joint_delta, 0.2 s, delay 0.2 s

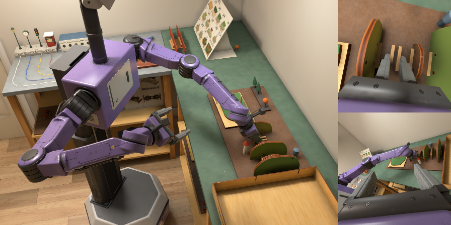R joints 136 85 60 114 138 59 -47, 482 -215 1223, 32 90 -30, 81 -42 -41, 94. L joints 80 6 84 41 36 79 53, 733 135 878, 44 26 -86, 51 -86 0, 25. Torso joints 770. Base. Camera 833 -1013 2053, -32 67 -67, 92 38 -6

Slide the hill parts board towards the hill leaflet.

R501502501504498498503500 L507626496672476523536475 B500500500
